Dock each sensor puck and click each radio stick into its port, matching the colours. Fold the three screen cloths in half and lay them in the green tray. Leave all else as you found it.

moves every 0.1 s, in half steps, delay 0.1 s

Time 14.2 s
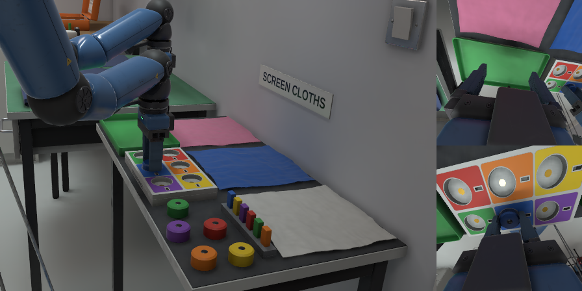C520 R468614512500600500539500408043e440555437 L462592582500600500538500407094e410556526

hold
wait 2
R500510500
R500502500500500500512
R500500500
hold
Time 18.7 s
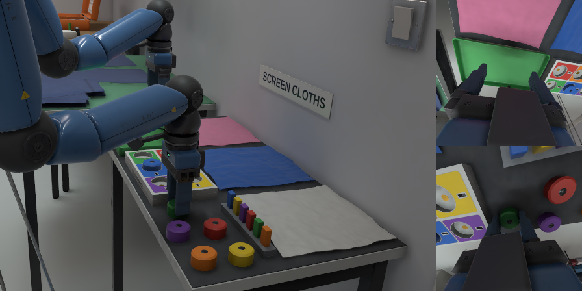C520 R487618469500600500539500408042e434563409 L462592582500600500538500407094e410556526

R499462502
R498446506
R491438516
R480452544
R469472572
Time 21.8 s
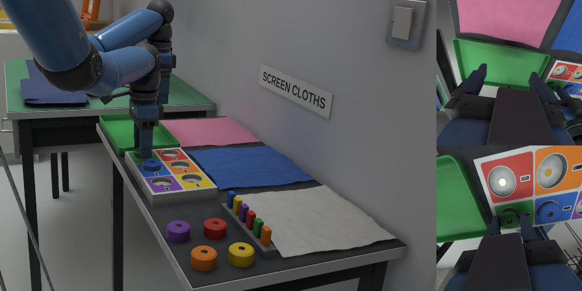C520 R460614530500600500539500408042e440545454 L462592582500600500538500407094e410556526

R501506498
R501510498
R501514498
R501520498
R501524498
R501528498
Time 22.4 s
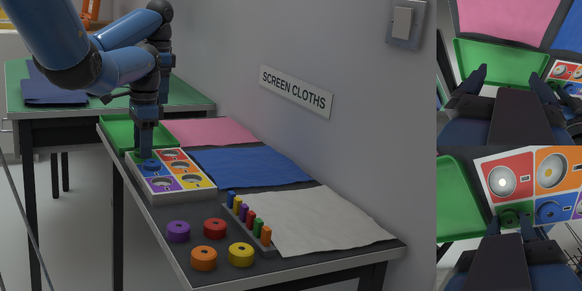C520 R460614530500600500539500408042e440544454 L462592582500600500538500407094e410556526

hold
hold
R501522498
R501516498
R501508498
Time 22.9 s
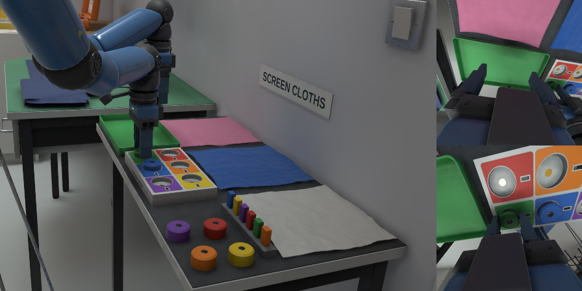C520 R460614530501600500539500408042e440544454 L462592582500600500538500407094e410556526

R501502498
R501498498
R500494500
R498492499
hold
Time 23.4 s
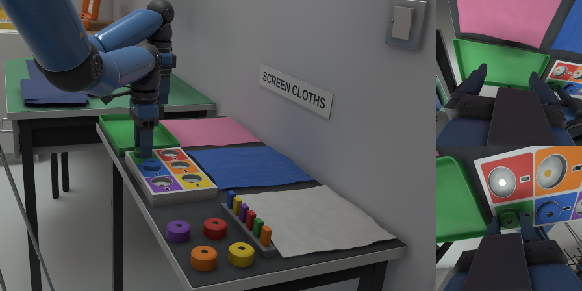C520 R460613530500600500539500408042e440545454 L462592582500600500538500407094e410556526

hold
R500500500
hold
R500504500
R500506500
R500504500
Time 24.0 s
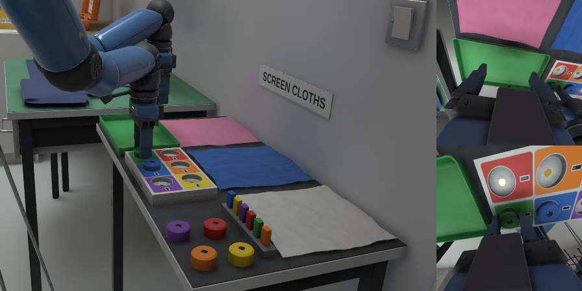C520 R460614530500600500539500408042e440545453 L462592582500600500538500407094e410556526

hold
hold
R500500500500500500512
hold
hold
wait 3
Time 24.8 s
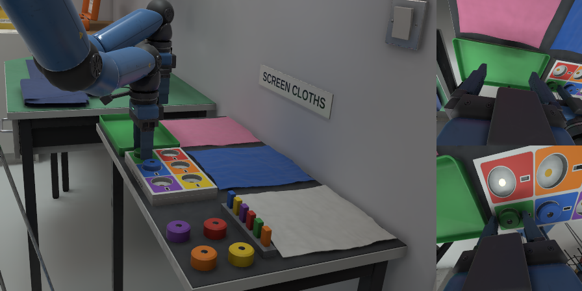C520 R460614530500600500539500408054e440545454 L462592582500600500538500407094e410556526

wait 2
R501484498
R502470494
R511468479
R523472460
R535482441
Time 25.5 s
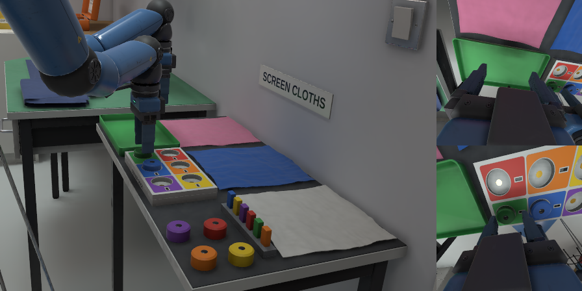C520 R462608527500600500539500408054e440546451 L462592582500600500538500407094e410556526

R543494427
R546500419
R546500419
R546500419
R546502419
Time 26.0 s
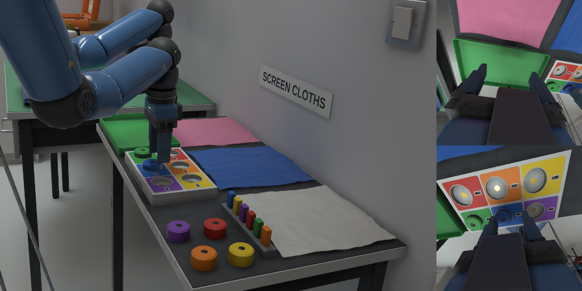C520 R474607507500600500539500408054e441555435 L462592582500600500538500407094e410556526

R546502419
R548500420
R548500420
R546500419500500500500
R546500419
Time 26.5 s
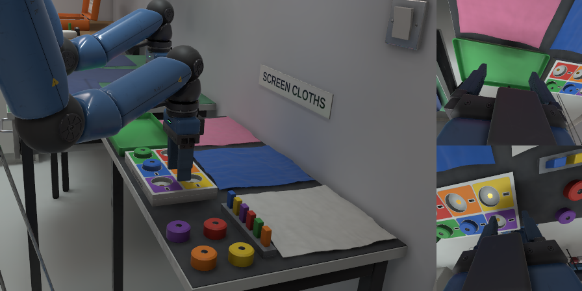C520 R487607484500600500539500408054e440560421 L462592582500600500538500407094e410556526

R546500419
R546500419
R547500422
R544500423
R542502429
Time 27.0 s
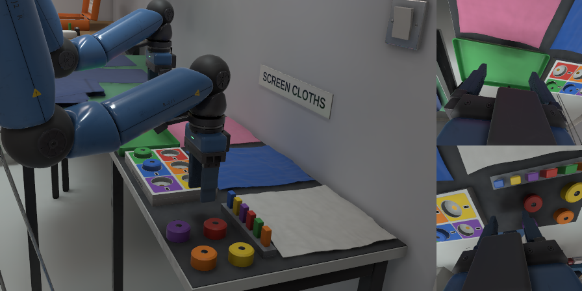C520 R499607462500600501539501408054e439562412 L462592582500600500538500407094e410556526

R532516444
R522532462
R510540480
R504538495
R500530500
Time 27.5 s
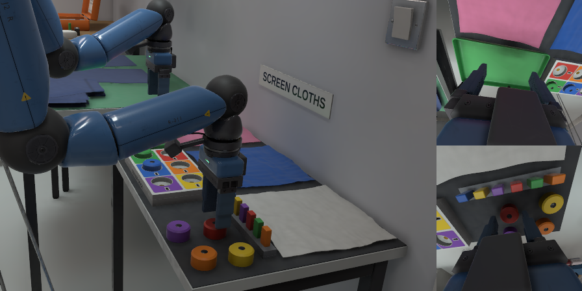C520 R506614451500600500539500408054e439563408 L462592582500600500538500407094e410556526

R499520502
R499510502
R500502500
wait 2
R500500500500500500460
R500500500500500500460
R500500500500500500460
hold
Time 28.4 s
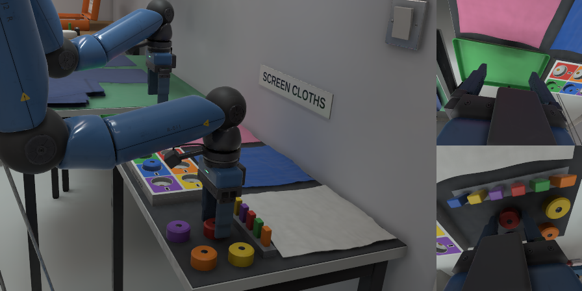C520 R506618451500600500539500408054e439563408 L462592582500600500538500407094e410556526

hold
R500498500500500500460
R500498500500500500490
R500498500500500500490
R500500500500500500490
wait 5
R498484499
